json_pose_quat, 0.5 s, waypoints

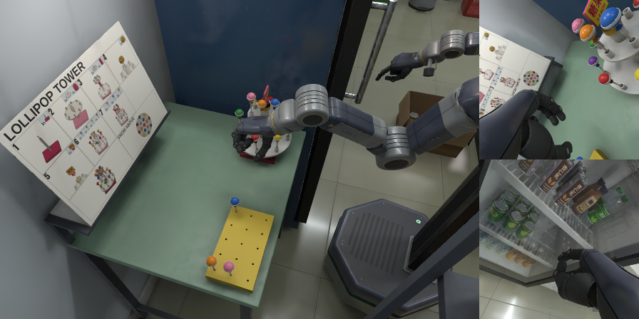R 261 -311 855, -2 -21 -98, 100 -7 0, 0, tips 33 78 95, 29 110 122, 6 40 64, -10 37 59, -22 38 55. L 546 363 996, 12 30 -95, -97 24 -4, 33, tips 14 -23 124, 23 -71 125, 6 -71 125, -10 -40 66, -21 -39 59. Base. Camera 303 864 1652, 30 -55 -78, -89 -46 -1
{"right": {"position": [0.261, -0.311, 0.855], "rotation": [0.070, 0.728, 0.678, -0.077], "gripper": 0.000, "thumb": [0.033, 0.078, 0.095], "index": [0.029, 0.110, 0.122], "middle": [0.006, 0.040, 0.064], "ring": [-0.010, 0.037, 0.059], "little": [-0.022, 0.038, 0.055]}, "left": {"position": [0.546, 0.363, 0.996], "rotation": [0.140, -0.611, 0.775, 0.083], "gripper": 0.033, "thumb": [0.014, -0.023, 0.124], "index": [0.023, -0.071, 0.125], "middle": [0.006, -0.071, 0.125], "ring": [-0.010, -0.040, 0.066], "little": [-0.021, -0.039, 0.059]}, "base": [0.000, 0.000, 0.000]}

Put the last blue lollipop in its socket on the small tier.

{"right": {"rotation": [0.071, 0.726, 0.679, -0.076], "index": [0.028, 0.109, 0.122], "middle": [0.006, 0.041, 0.064], "little": [-0.021, 0.037, 0.056]}, "left": {"position": [0.553, 0.445, 0.917], "rotation": [0.017, -0.647, 0.742, 0.176], "thumb": [0.015, -0.023, 0.124], "ring": [-0.010, -0.040, 0.065]}, "base": [0.000, 0.000, 0.001]}
